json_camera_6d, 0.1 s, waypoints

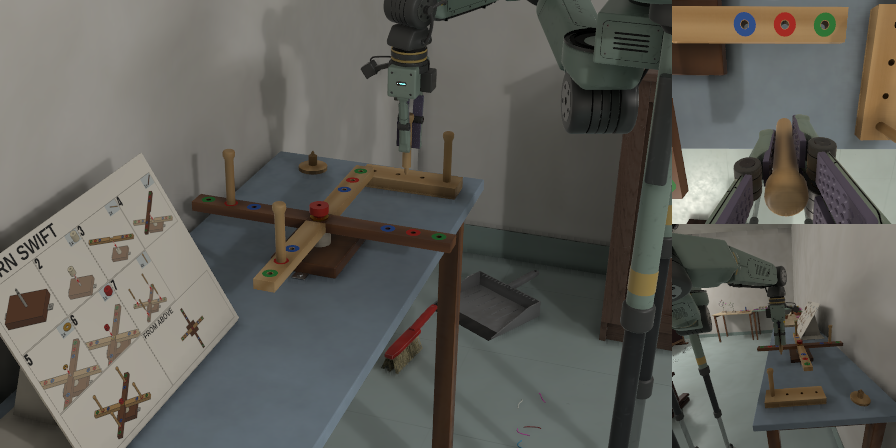R 128 -151 1975, 1 89 45, 35 -42 84, 14. Base. Camera 898, -1 -90 -44
{"arm": {"position": [0.128, -0.151, 1.975], "rotation": [-0.936, -0.152, 0.317, 0.352, -0.420, 0.837], "gripper": 0.014}, "base": [0.000, 0.000, 0.000]}

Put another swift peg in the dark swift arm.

{"arm": {"position": [0.122, -0.117, 1.906], "rotation": [-0.934, -0.155, 0.322, 0.358, -0.412, 0.838], "gripper": 0.000}, "base": [0.000, 0.000, 0.000]}
